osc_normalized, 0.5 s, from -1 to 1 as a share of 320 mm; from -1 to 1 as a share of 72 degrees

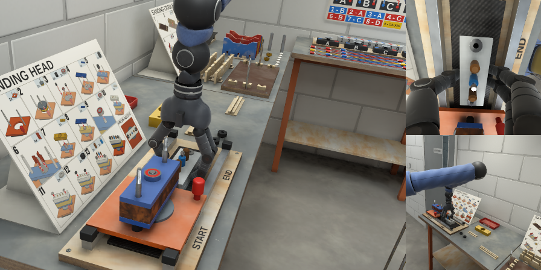R 644 -140 48, 0 1 -100, -100 8 0, 52, tips 0 -37 176, 15 37 178, -15 37 178. Base. Camera 494 626 521, 12 -89 -44, -98 -19 10

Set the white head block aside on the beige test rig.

[0.000, 0.000, 0.000, 0.000, 0.000, 0.000, 0.09, 0.000, -0.028, 0.001, 0.000, 0.033, 0.000, 0.000, 0.027, 0.000, 0.000, 0.000, 0.000]
